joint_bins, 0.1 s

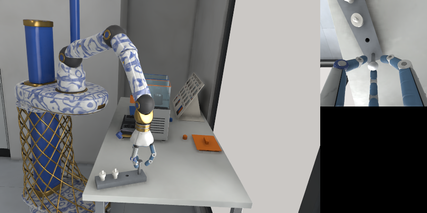R joints 8 61 -12 80 15 41 -115, 583 -147 798, -1 0 -100, 1 100 0, 37, tips 0 -25 147, 23 14 147, -23 14 147. Torso joints 582. Base. Camera 1026 -928 1349, -41 85 -32, 88 46 9

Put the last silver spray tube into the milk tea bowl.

128 129 128 128 128 126 128 26 128 131 128 125 127 128 131 126 128 128 128 128 128
